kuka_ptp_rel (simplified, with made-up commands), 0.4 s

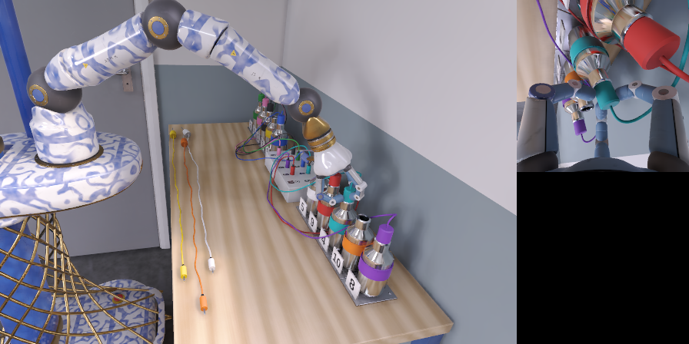R joints 26 55 5 67 -13 26 -6, 719 -297 150, 48 -25 -84, 86 -8 51, 24, tips 0 -20 127, 18 17 131, -15 6 130. Torso joints 557. Base. Camera 319 -874 559, 25 85 -47, 97 -25 6

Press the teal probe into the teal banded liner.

PTP_REL {A1 0.00, A2 -0.14, A3 0.05, A4 -0.21, A5 0.04, A6 0.35, A7 -0.06}
GRIP(9.5)
